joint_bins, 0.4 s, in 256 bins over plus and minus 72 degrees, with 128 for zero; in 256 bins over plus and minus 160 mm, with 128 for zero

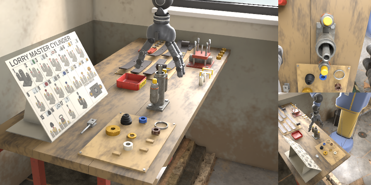R joints 119 32 -124 110 -66 16 6, 726 -167 162, 0 -1 -100, -93 36 0, 152, tips 0 -91 177, 15 88 179, -15 88 179. Torso joints 684. Base. Camera 775 1106 629, 2 -91 -41, -100 -3 2

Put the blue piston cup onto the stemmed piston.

127 126 128 127 128 127 126 228 128 137 128 128 118 128 128 118 128 128 128 128 128
